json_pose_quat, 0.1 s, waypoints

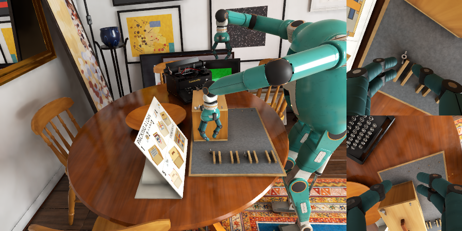R 440 -291 337, 0 -1 -100, -96 27 0, 40, tips 0 -29 145, 12 28 146, -12 28 147. L 537 237 102, 3 1 -100, -89 -45 -4, 24, tips 0 21 146, 12 -20 147, -12 -20 146. Base. Camera 567 1273 736, 12 -89 -44, -99 -8 -9
{"right": {"position": [0.440, -0.291, 0.337], "rotation": [0.001, 0.602, -0.798, 0.004], "gripper": 0.040, "thumb": [0.000, -0.029, 0.145], "index": [0.012, 0.028, 0.146], "middle": [-0.012, 0.028, 0.147]}, "left": {"position": [0.537, 0.237, 0.102], "rotation": [0.015, -0.851, 0.524, -0.011], "gripper": 0.024, "thumb": [0.000, 0.021, 0.146], "index": [0.012, -0.020, 0.147], "middle": [-0.012, -0.020, 0.146]}, "base": [0.000, 0.000, 0.000]}

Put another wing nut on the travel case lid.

{"right": {"rotation": [0.001, 0.599, -0.801, 0.004], "gripper": 0.041, "thumb": [0.000, -0.028, 0.144], "index": [0.012, 0.029, 0.147]}, "left": {"position": [0.534, 0.244, 0.060], "rotation": [0.014, -0.851, 0.524, -0.011], "middle": [-0.012, -0.021, 0.147]}}
